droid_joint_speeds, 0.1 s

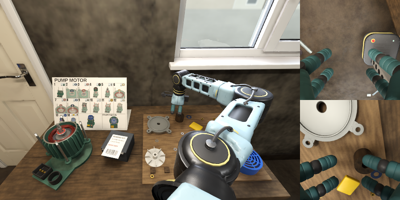R joints 90 115 -97 88 90 -83 49, 236 -659 88, 0 0 -100, 23 -97 0, 32, tips 19 -24 109, 19 24 109, -19 25 109, -19 -25 109. L joints 125 102 -98 128 -78 115 -60, 303 399 242, 0 0 -100, 0 -100 0, 56, tips 19 36 131, 19 -36 131, -19 -37 131, -19 36 131. Torso joints 619. Base. Head -62 34. Camera 93 -78 578, 39 -73 -57, -88 -47 0

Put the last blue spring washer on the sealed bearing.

[0.07, -0.08, -0.26, -0.90, 0.23, 0.20, -1.00, 0.71, 0.000, 0.000, 0.000, 0.000, 0.000, 0.000, 0.000, 0.000, 0.000, 0.000, 0.000, 0.000, 0.00, 0.00, 0.00, 0.00, 0.00, 0.00, 0.00, 0.50, 0.000, 0.000, 0.000, 0.000, 0.000, 0.000, 0.000, 0.000, 0.000, 0.000, 0.000, 0.000, 0.000, 0.000, 0.000, 0.00, 0.00, 0.00]
